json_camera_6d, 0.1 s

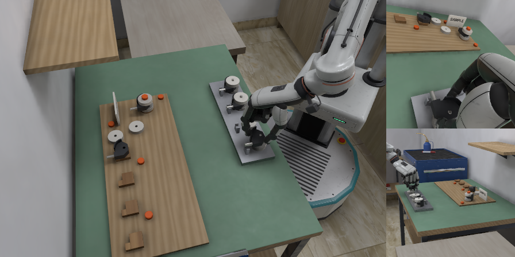R 201 19 969, -10 77 63, -87 -37 32, 24, tips 22 36 176, 22 97 178, 9 64 89, -14 61 79, -31 60 72. Base. Camera 827, -1 -64 -77
{"arm": {"position": [0.201, 0.019, 0.969], "rotation": [-0.477, 0.515, -0.712, -0.873, -0.370, 0.317], "gripper": 0.024, "thumb": [0.022, 0.036, 0.176], "index": [0.022, 0.097, 0.178], "middle": [0.009, 0.064, 0.089], "ring": [-0.014, 0.061, 0.079], "little": [-0.031, 0.060, 0.072]}, "base": [0.000, 0.000, 0.000]}

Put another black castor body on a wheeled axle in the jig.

{"arm": {"position": [0.201, 0.026, 0.979], "rotation": [-0.476, 0.514, -0.713, -0.873, -0.370, 0.317], "gripper": 0.008, "thumb": [0.023, 0.054, 0.172], "index": [0.024, 0.080, 0.174], "middle": [0.009, 0.064, 0.089], "ring": [-0.014, 0.062, 0.079], "little": [-0.031, 0.060, 0.072]}, "base": [0.000, 0.000, 0.000]}
